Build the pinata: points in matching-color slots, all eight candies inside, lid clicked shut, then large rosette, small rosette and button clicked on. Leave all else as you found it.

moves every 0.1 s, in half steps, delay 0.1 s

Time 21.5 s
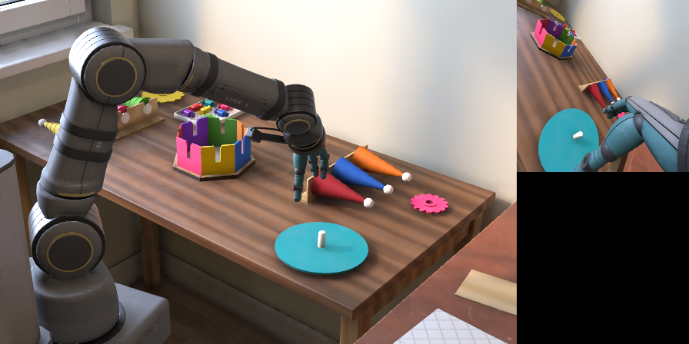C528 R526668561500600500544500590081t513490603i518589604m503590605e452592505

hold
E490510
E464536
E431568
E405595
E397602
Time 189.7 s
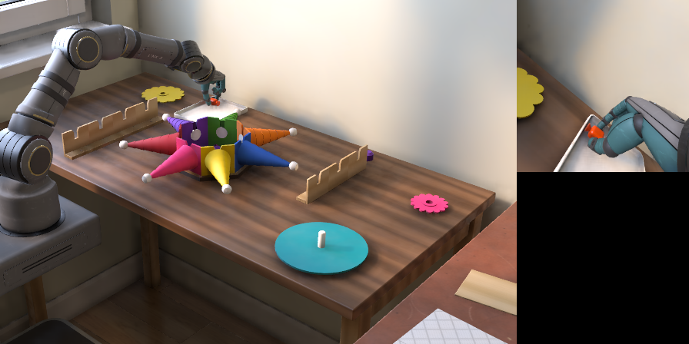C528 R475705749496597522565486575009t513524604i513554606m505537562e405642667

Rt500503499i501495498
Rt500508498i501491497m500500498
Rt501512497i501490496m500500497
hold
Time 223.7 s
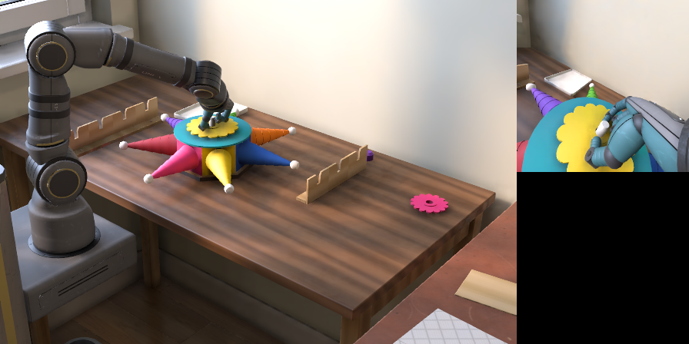C528 R478687665471592526566500575015t515520591i515557592m505537556e406622609

hold
R500504500i500497499
R500500500t500501500i500499500
Rt500499500i500501500
R502498501t500498500i500501500
R502490501t500497500i500502500
R502474501t500497500i500503500
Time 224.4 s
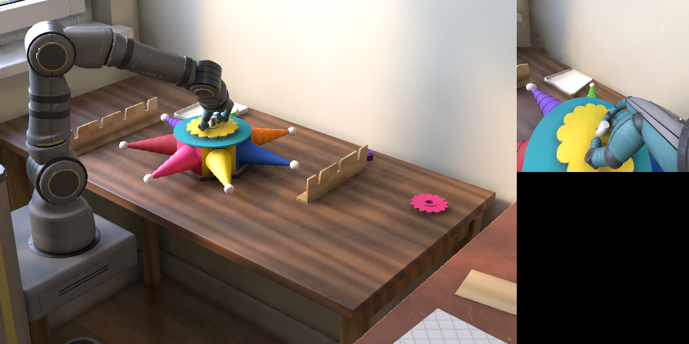C528 R478687665470592525566500575016t515519591i515558592m505537556e406622609

R500450500t499493500i499508500m500500502
R501432498t498495500m500500504
R500432500m500500505
R503444500i499502500
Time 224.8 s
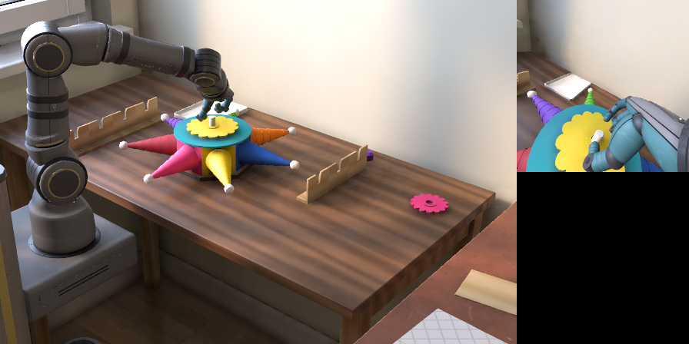C528 R478679665471592525566500575026t514513591i514565592m505536559e405622608

R502466501
hold
Rm500500501
hold
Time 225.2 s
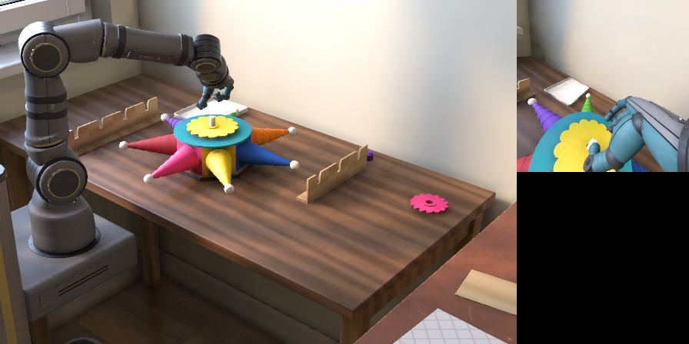C528 R478674665470592525566500575027t513512591i513566592m505536562e403622607

hold
B501497500
B503487500
B506473500
B509458500
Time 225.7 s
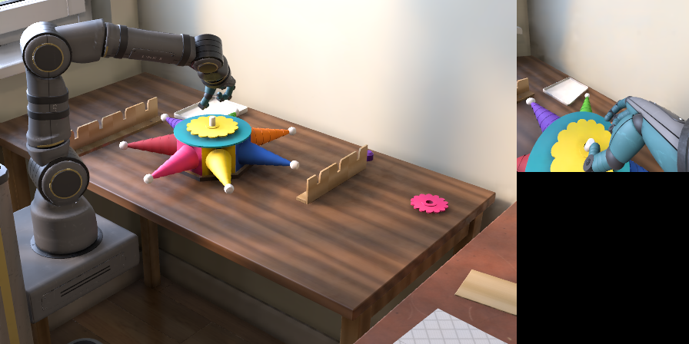C528 R479674665471592525566500575027t513512591i513566592m505536562e405622607

B512448500
B514440500
B515437501
B515438501
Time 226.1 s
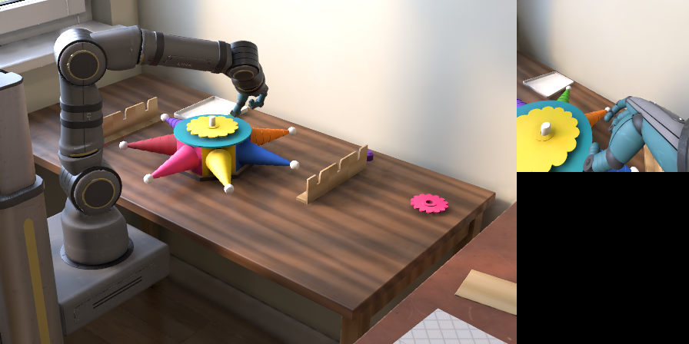C528 R497674655470592525566500575027t513512591i513566592m505536562e423622597

B514443500
B511451500
B508463500
B505477500
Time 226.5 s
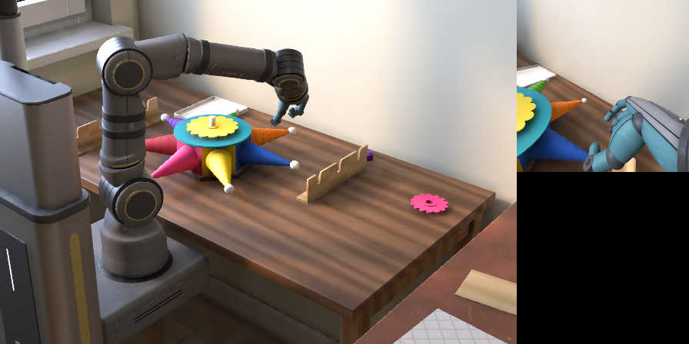C528 R520674643470592525565500576027t513512591i513566592m505536562e444622586

hold
hold
hold
hold
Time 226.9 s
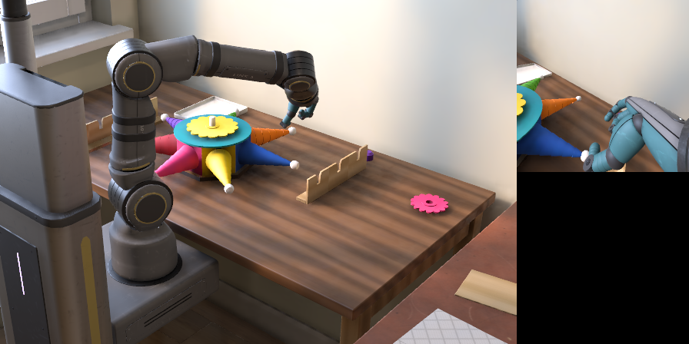C528 R524674641470592525566500576027t513512591i513566592m505536562e449622583

hold
hold
Rt501497505i500505506m499500507
Rt502491511i502513512m499506523
Rt501483512i505519511m499528538
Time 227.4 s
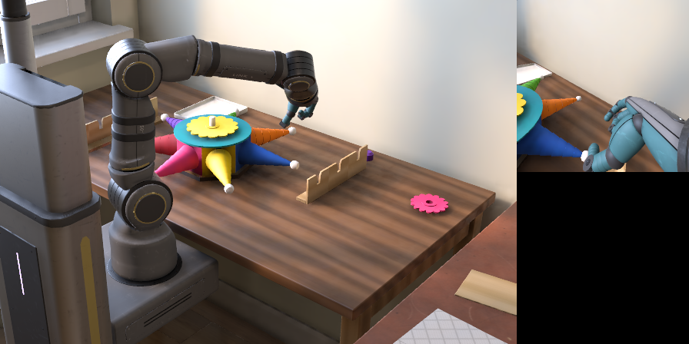C528 R524674641470592525566500576028t513512592i513568593m505536564e449622583

Rt500481508i504516506m501549534
Rt500486502i503506502m501545519
Rt498494499i503501500
Rt498498499i503501500m500512499
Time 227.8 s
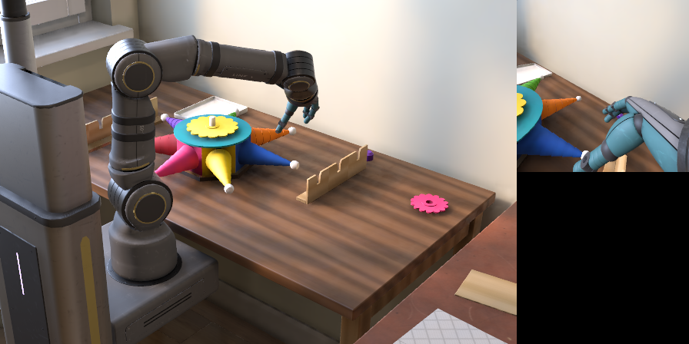C528 R524674641470592525566500576079t514491604i517588604m505578606e449622583

hold
hold
R515504494498504499500m500501500
R534510485495510496500
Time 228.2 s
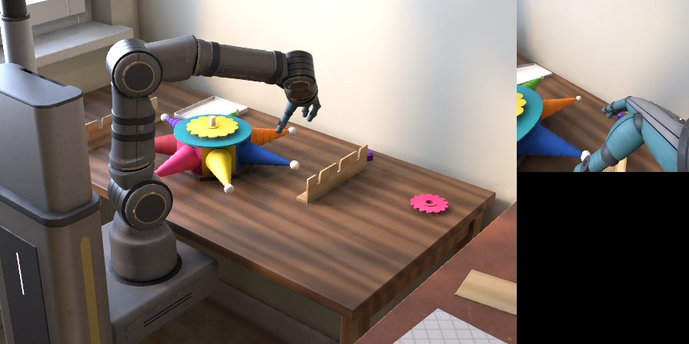C528 R524674641470592525566500576081t512490603i520589604m505589605e449622583

R569522469492520491500
R600532455488528489500
R626540443485536486500
R643544435482542484500
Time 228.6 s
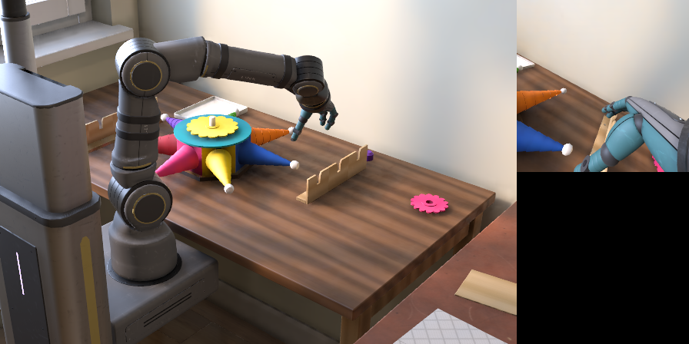C528 R535677636477594524573501568081t512490603i520589604m505590605e452622585

R649548433479544484500
R653548431477546485500
R655550432477546485500
R655550432475546486500
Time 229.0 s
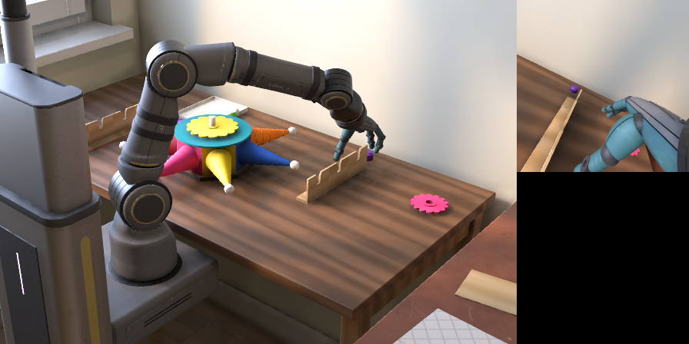C528 R559685625489598517588501548081t512490603i520589604m505590605e465625590

R651548434477544487500
R643546438477542490500
R619538450480534493500
R591528464485526493500
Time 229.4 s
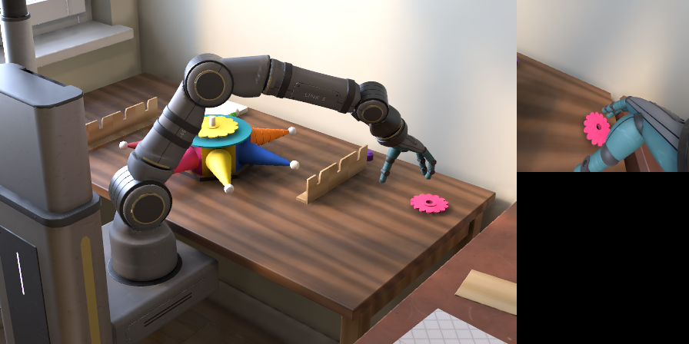C528 R581692615497600507596501528081t512490603i520589604m505590605e481632596

R557516478491516496500
R533508487495510496500
hold
hold
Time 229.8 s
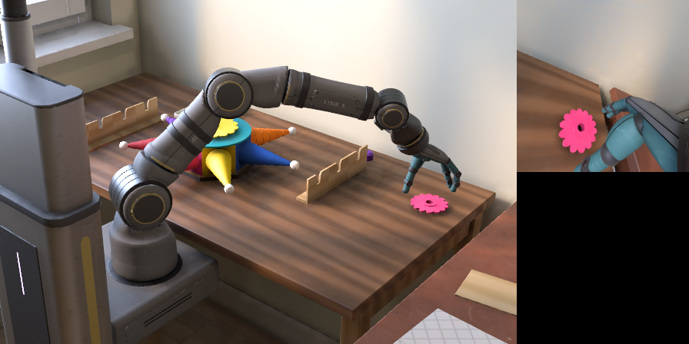C528 R593696609499600501599501516081t512490603i520589604m505590605e490640599

hold
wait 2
R503510510
R507524518498500499500
R509542527
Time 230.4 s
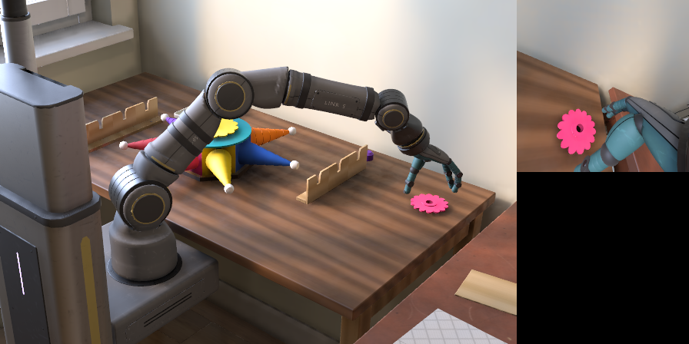C528 R593697610500600500599500516081t512490603i520589604m505590605e490640599

R511552528
R507552520
R504544511t500508502i500497501m500497500
R502530504t500510501i500495501m500494500
